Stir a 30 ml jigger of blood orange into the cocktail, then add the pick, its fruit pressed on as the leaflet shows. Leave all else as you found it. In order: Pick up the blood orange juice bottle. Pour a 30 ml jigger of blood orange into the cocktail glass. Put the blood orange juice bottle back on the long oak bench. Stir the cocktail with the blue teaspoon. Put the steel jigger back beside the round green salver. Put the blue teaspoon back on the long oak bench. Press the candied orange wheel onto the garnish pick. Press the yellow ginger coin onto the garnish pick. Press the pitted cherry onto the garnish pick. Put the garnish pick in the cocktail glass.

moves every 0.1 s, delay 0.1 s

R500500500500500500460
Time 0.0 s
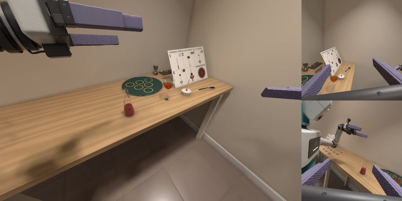C536 R566534288404507527526493596128e623584220 L485503329579507561560473425128e382554277 E503536

R495503504500500500460
R487507510499500499460
R477512517499500497500
R469517524499500496500
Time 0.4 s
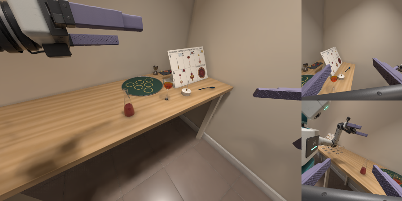C536 R561537292404509526526493596107e624583221 L485503329579507561560473425128e382554277 E503536

R464519528498501496479
R462521529498501496500
R461521530498501496500
R461521530498501496500
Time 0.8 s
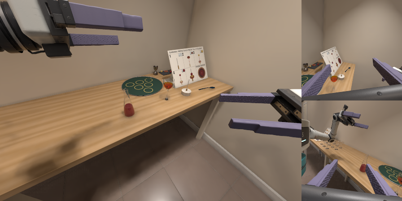C536 R544545305405516525525495597086e627577228 L485503329579507561560473425128e382554277 E503536

R462521530498501496500
R462521530498501496500
R462521531499501496500
R462520531499501496500
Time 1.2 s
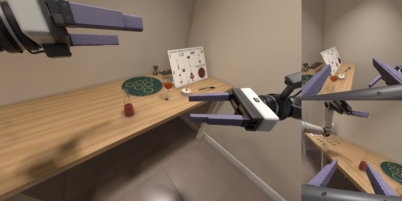C536 R527555317406522525525496597086e625576244 L485503329579507561560473425128e382554277 E503536

R461520530498501496500
R461521530498501496500
R461521530498501496500
R461521530498501496500
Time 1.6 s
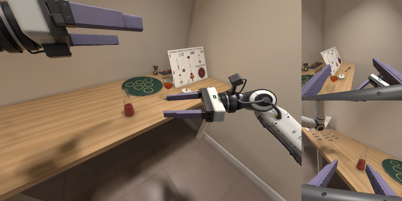C536 R510564330407529524524497597086e613579261 L485503329579507561560473425128e382554277 E503536

R461521531498501496500
R462521531498501496500
R462520530498501495500
R461520530498501495500
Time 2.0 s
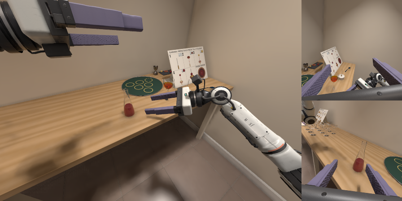C536 R493573343409535523524499597086e599580275 L485503329579507561560473425128e382554277 E503536

R462520530498501496500
R463520529499501496500
R469517524499501497500
R477512517499501497500
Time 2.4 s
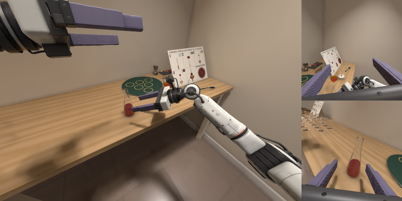C536 R478581355411541522524500597086e583578285 L485503329579507561560473425128e382554277 E503536

R488507511
R495503505
hold
hold
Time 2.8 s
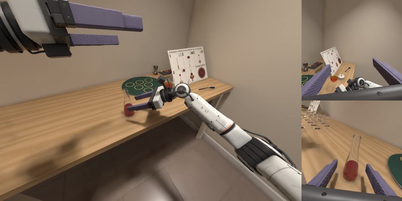C536 R474583358412542522525500597086e579577287 L485503329579507561560473425128e382554277 E503536

R499500500
R491504503
R482508506
R477510507
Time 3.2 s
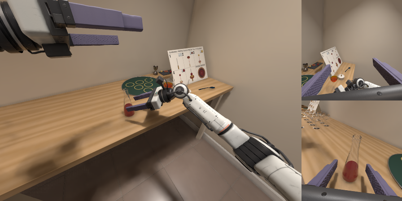C536 R471585359412542522525500597086e576577288 L485503329579507561560473425128e382554277 E503536

R477511507
R479510506
R482508505
R490505502
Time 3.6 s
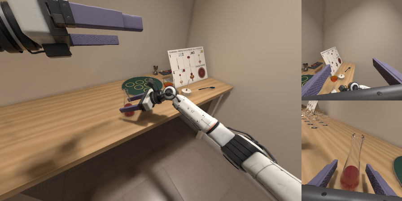C536 R461589361412542522525500597086e567576290 L485503329579507561560473425128e382554277 E503536

hold
hold
R500500500500500500460
R500500500500500500460
R500499500500500500460
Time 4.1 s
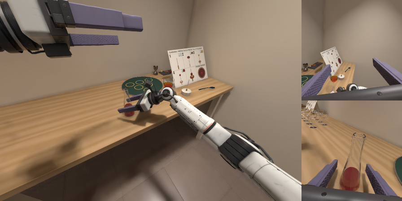C536 R461590362412542523525500597086e567576290 L485503329579507561560473425128e382554277 E503536

hold
R500500500
hold
hold
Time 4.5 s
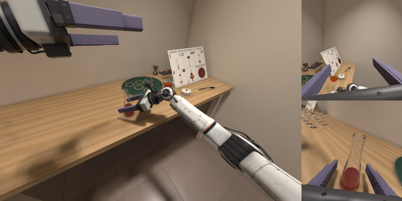C536 R461590362412542523525500597083e567576290 L485503329579507561560473425128e382554277 E503536

R500500500500500500460
R500500500500500500460
R500500500500500500490
R500500500500500500490
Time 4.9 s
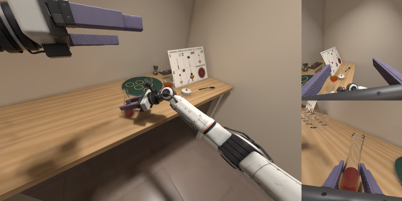C536 R461589362412542523525500597048e567576290 L485503329579507561560473425128e382554277 E503536

R500500500500500500490
hold
hold
hold
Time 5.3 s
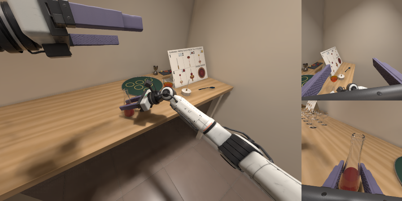C536 R461589362412542523525500597048e567576290 L485503329579507561560473425128e382554277 E503536

hold
hold
R500490500
R501479499e501494503
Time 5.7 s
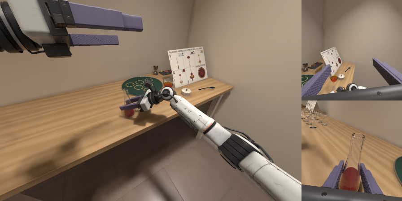C536 R461589362412542523525500597048e567576290 L485503329579507561560472425128e382554277 E503536

R504465494
R509459487
R514458480
R517460474
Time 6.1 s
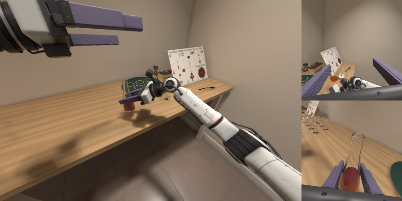C536 R464572356412542523526500597048e573571291 L485503329579507561560473425128e382554277 E503536

R518461472
R518462472
R518462472
R518462473
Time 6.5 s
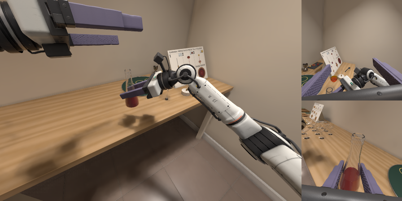C536 R472556344412542523526500597048e583566291 L485503329579507560560473425128e382554277 E503536

R517462474
R516465476
R513473481
R508482487
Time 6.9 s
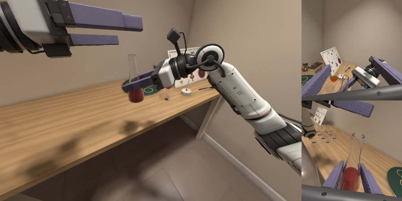C536 R479542334412542523525500597048e590560290 L485503329579507561560473425128e382554277 E503536

R504491494
hold
R500499500
hold
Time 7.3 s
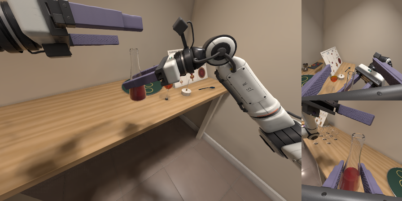C536 R480540333412542523525500597048e591559290 L485503329579507561560472425128e382554277 E503536

B501500499
B506500493
B516500481
B528499467
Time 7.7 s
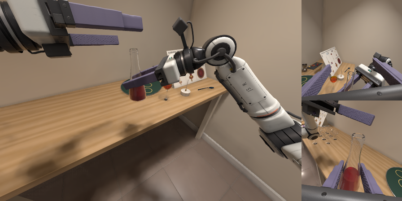C536 R480539333412542523525500597048e591559291 L485503329579507561560473425128e382554277 E503536

R502500502 L502501502 B539498454
B548498444
R502500501 B555497436
B560496430
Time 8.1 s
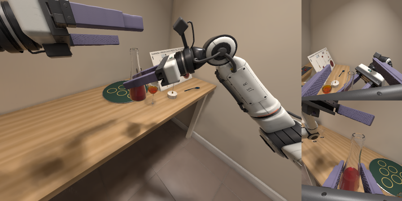C536 R480539333412542523525500597048e591559290 L485503329579507561560473425128e382554277 E503536

B563496426
B563496426
L501500500 B560496429
B556496433
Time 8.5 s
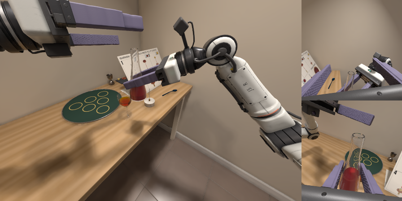C536 R480540333412542523525500597048e591559290 L485503329579507560560472425128e382554277 E503537

B550497440
L499499499 B542498450
B532499462
B521499475
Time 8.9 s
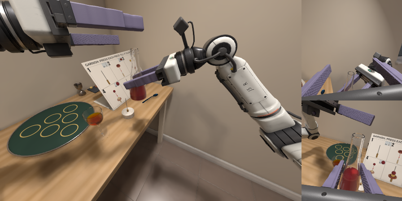C536 R480540333412542523525500597048e591559290 L485503329579507560560472425128e382554277 E503537

R499499498 B509499489
R498499498 L498500498
hold
hold
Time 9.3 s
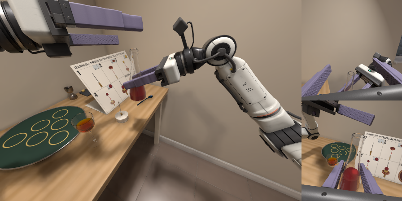C536 R480540332412542523525500597048e591559290 L484503329579507561560473425128e382554277 E503536

L501500501
hold
hold
hold
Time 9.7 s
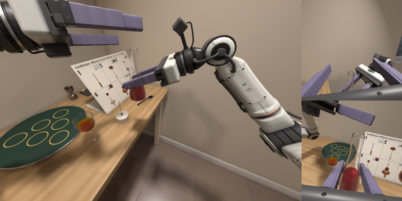C536 R480540332412542523525500597048e590559290 L485503329579507561560473425128e382554277 E503536

hold
L499498501500499499500
L496496504500498497500
L493492507501497496500
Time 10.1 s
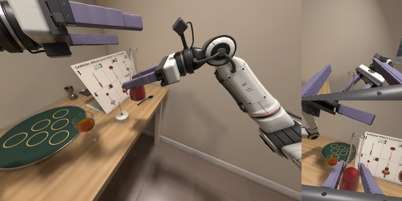C536 R480540332412542523525500597048e590559290 L484502330579505562560471426128e382555277 E503536

L489489511501495494500
L486485513501494491500e495501494
L482482515502493489500e494501492
L478479516503492488500e495501492
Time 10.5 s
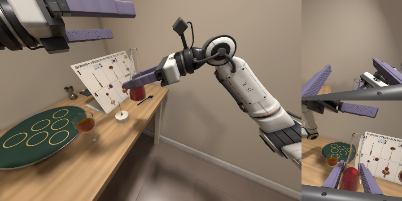C536 R480540332412542523525500597048e590559290 L478496336573495568563465430128e380555275 E503536

L475476515503491486500e493503491
L472474513505491485500e495502491
L470472511506492485500e493504490
L468470508508493484500e493503488
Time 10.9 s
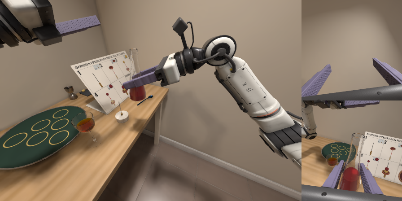C536 R480540332412542523525500597048e590559290 L466485342561476576562456436128e377556270 E503536

L468469504510494484500e492503487
L470470498511496486500e493502487
L472472493512498488500e493502486
L477474488513500490500e493501486
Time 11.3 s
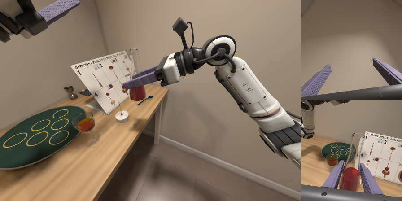C536 R480540332412542523525500597048e590559290 L453472341549452573557454432128e374557264 E503536

L483478483513502493500e492500485
L490483480513504497500e493501486
L498490478512506501500e493499485
L505498478510508505500e493497484
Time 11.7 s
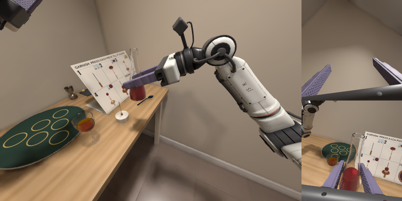C536 R480540332412542523525500597048e590559290 L448465333550437559550465421128e370556257 E503536

L513508480507509509500e493495484
L518519484503509513500
L521531489499508516500
L521540495495507519500e493492484
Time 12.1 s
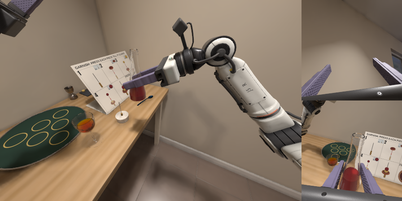C536 R480540332412542523525500597048e591559290 L455473326568445549544478413128e367554249 E503536

L519550501491505522500e494492486
L513560509487502523500e494489485
L505566514484499523500e495487486
L495569517481495523500e496486487
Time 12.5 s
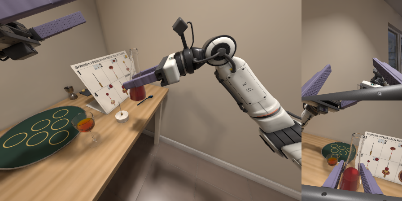C536 R480540332412542523525500597048e590559290 L461498329583480552548478415128e364550243 E503536

L484571521479490523500e496488488
L472569523479486522500e497485489
L461565523479483520500e497485489
L452560521480480518500e498486490
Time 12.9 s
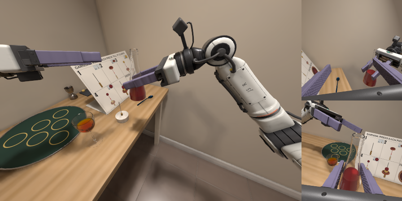C536 R480540332412542523525500597048e590559290 L450528339571524567571473435128e363545239 E503536

L445552519482477516500e499486492
L441543515485475515500e499484494
L438534512487474513500e499485493
L437525509490474512500e499487493
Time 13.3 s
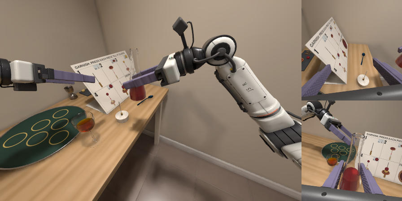C536 R480540332412542523525500597048e590559290 L425547346536553577593479471128e362539236 E503536

L439517505493474511500e501488494
L442510502496475509500e500488496
L447504501498477508500e501489496
L452499499499480507500e501490499
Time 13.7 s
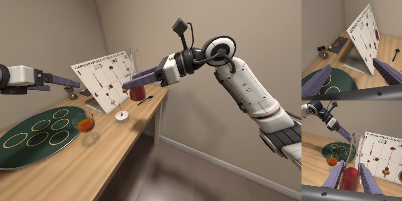C536 R480540332412542523525500597048e591559290 L399552348498561579599492509128e362534234 E503536

L459498497500482506500e500491497
L466495497502484505500e501491499
L473494497502487504500e500493498
L479495497501490503500e500493498
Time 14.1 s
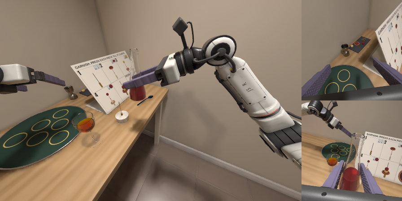C536 R480540332412542523525500597048e590559290 L384550347475559577595498532128e363532233 E503536

L485496497501493502500e500497499
L492498498501496502500e500498499
L497499499
hold
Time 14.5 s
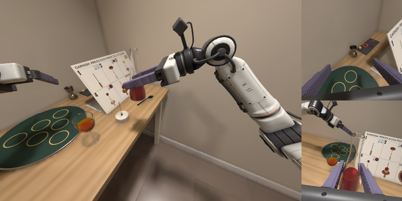C536 R480540332412542523525500597048e590559290 L380549346468557576592500538128e363530233 E503536

L500500500
hold
L500501500500500499460
L504510500501501498460
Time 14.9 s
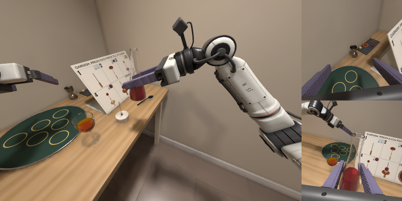C536 R480540332412542523525500597048e590559290 L380549346469557576592500538128e363531233 E503536

L508521501501501496460e500554512
L508535508502502495500e505553509
L506543514502503495500e507550503
L499543525501505496462
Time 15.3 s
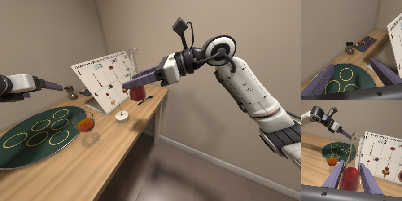C536 R480540332412542523525500597048e590559290 L382563349475557578593493535090e364555237 E503536

L491537535501506498500
L485529541501506500500
L481524543500506502500
L478519545500506503500
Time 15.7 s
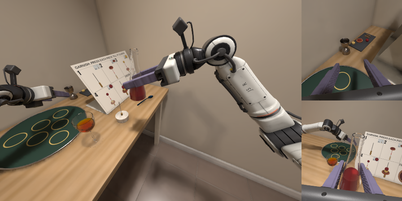C536 R480540332412542523525500597048e590559290 L376577366482558580596492527074e367561244 E503536

L477516546500507503500
L476513545500506504500
L476511543500505504500
L481508535501505504500
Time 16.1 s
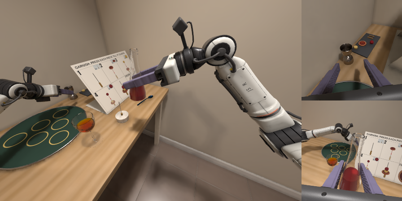C536 R480540332412542523525500597048e590559290 L366584385487558580598497518074e375567259 E503536

L487504524501503503500
L492501512
L497499504
hold
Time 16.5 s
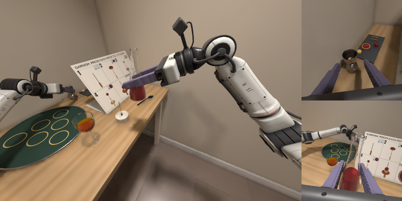C536 R480540332412542523525500597048e590559290 L363586392488558581599500515074e378567265 E503536

hold
hold
hold
L499499500
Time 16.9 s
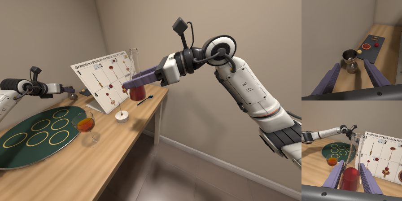C536 R480540332412542523525500597048e590559290 L363585392488557581599500515074e378567265 E503536

L498499500
hold
L500499499
hold
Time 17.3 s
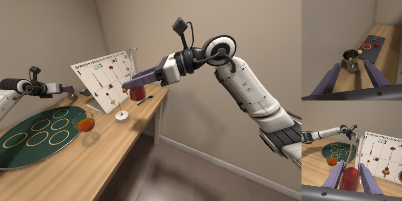C536 R480540332412542523525500597048e590559290 L362585392488557581599500515074e378567265 E503536

L500500500
L499503504
L498508511500501500500
L497512518
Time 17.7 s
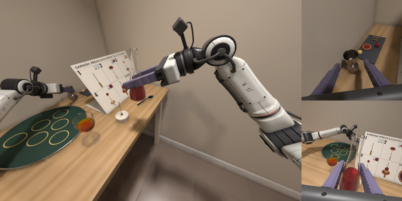C536 R480540332412542523525500597048e590559290 L362587394488557581599500515074e379567267 E503536

L497515521
L497515521
L497513518
L498509512
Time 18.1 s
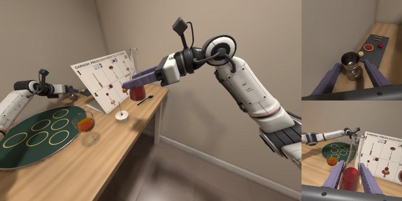C536 R480540332412542523525500597048e590559290 L361593403489558581599499514074e386567276 E503536

L499504505
hold
hold
L499500500500500500460
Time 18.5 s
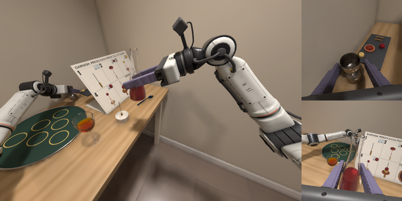C536 R480540332412542523525500597048e590559290 L360594404488557581599500514074e387567277 E503536

L499500500500500500460
L500499500500500500460
hold
L500500500500500500460
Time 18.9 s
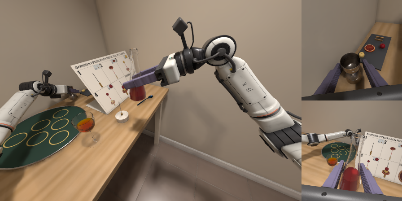C536 R480540332412542523525500597048e590559290 L360594404488557581599500514044e387566278 E503536

L500500500500500500460
L500500500500500500490
L500500500500500500490
L500500500500500500490
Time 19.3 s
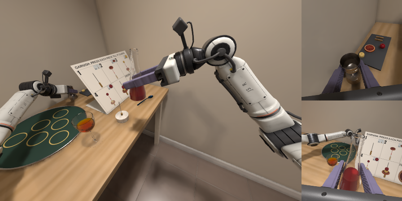C536 R480540332412542523525500597048e590559290 L360594404488557581599500514044e387566278 E503536

hold
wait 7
L501501500
hold
hold
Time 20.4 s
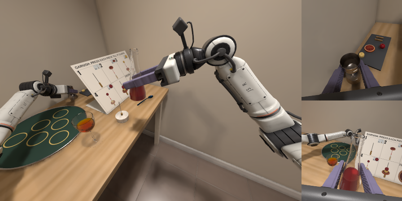C536 R480540332412542523525500597048e590559290 L360594404488557581599500515044e387566278 E503536

hold
L500489500
L502477498
L508466489500501500500
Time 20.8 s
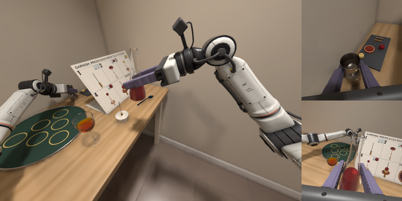C536 R480540332412542523525500597048e591559290 L361589404488558581599500515044e387565277 E503536

L517463480500502500500
L524465471500503500500
L529469467500504500500e481501473
L531471465500504499500e483499475
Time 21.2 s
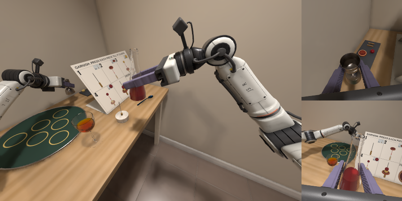C536 R480540332412542523525500597048e590559290 L370575392491557582599500511044e379564268 E503536

L531472465500504499500e484495477
L532472465499505499500e485492478
L532472465499506500500e487489482
L533472465500506500500e489489484
